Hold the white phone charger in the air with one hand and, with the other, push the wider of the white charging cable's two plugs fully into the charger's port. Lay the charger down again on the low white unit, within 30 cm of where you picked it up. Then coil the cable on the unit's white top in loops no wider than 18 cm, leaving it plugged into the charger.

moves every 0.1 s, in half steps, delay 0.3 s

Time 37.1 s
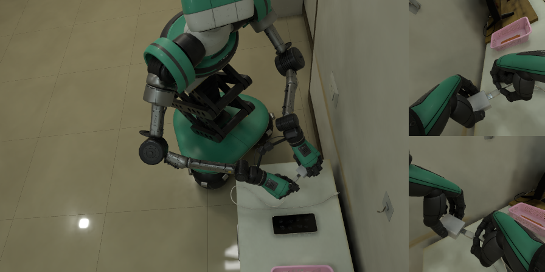C555 R527817394558575531560486422000t518537607i519552608m506545563r490543556l478542551e404764416 L539809404505600504445499583035t513479624i518429626m503428625r487428622l472433609e538769507

hold
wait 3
R498500502
Lt506454479i502528490r500507498
hold
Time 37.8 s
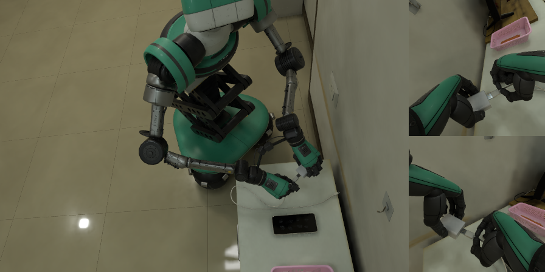C555 R527817394558575531560486422000t518537607i519552608m506545563r490543556l478542551e404764416 L539809404505600504445499583035t513479624i518429626m503428625r487428622l472433609e538769507

hold
hold
hold
hold
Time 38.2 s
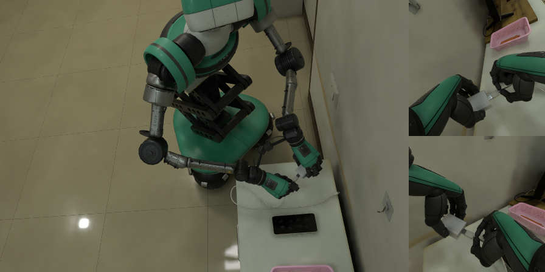C555 R527817394558575531560486422000t518537607i519552608m506545563r490543556l478542551e404764416 L538809404504600504445499583035t514479624i520429626m504428625r487429621l472433609e538769507

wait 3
R500498504500502500500
R501498506500504502500
R503498508502506502500e501508508 Lt506453480i500527491m501513496
R503496506502506502500
R503496508502506500500
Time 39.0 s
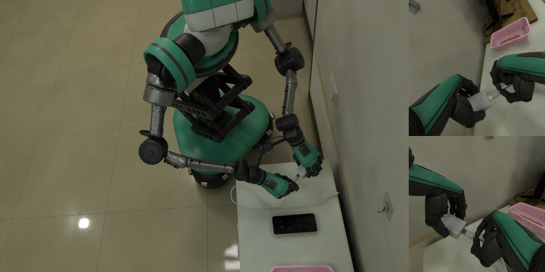C555 R527817395558575531560486421000t518537607i519552608m506545563r490543556l478542551e403764417 L538809404504600504445499583035t514479624i521429626m504428625r487428621l472433609e538769507

R505494508502506500500
R505494508
R507494507500502500500 L496500498500500500500
R505496508 L496500498
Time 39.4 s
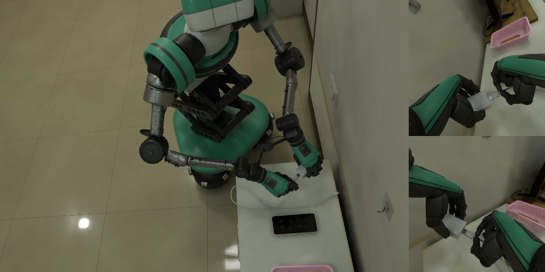C555 R527817396559575529556488418000t518537607i519552608m506545563r490543556l478542551e403766419 L539809405505600504445499583035t514479624i522429626m504428625r487428621l472433609e538769507

hold
Lt507453479
hold
hold
